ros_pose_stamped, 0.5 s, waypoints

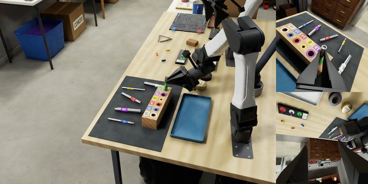R 193 -176 243, 49 29 -82, -50 87 1, 75. L 358 116 100, 82 39 -43, 43 -90 1, 11. Camera 260 1107 790, 18 -78 -60, -98 -20 -4
right_pose: {position: {x: 0.1931, y: -0.1764, z: 0.2426}, orientation: {x: -0.246, y: 0.921, z: 0.082, w: 0.290}}
right_gripper: {position: 0.0750}
left_pose: {position: {x: 0.3581, y: 0.1161, z: 0.0996}, orientation: {x: -0.824, y: -0.188, z: -0.522, w: 0.116}}
left_gripper: {position: 0.0109}

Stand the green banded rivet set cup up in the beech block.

right_pose: {position: {x: 0.1931, y: -0.1765, z: 0.2426}, orientation: {x: -0.246, y: 0.922, z: 0.082, w: 0.290}}
left_pose: {position: {x: 0.3578, y: 0.1161, z: 0.0970}, orientation: {x: -0.823, y: -0.184, z: -0.525, w: 0.114}}
left_gripper: {position: 0.0259}
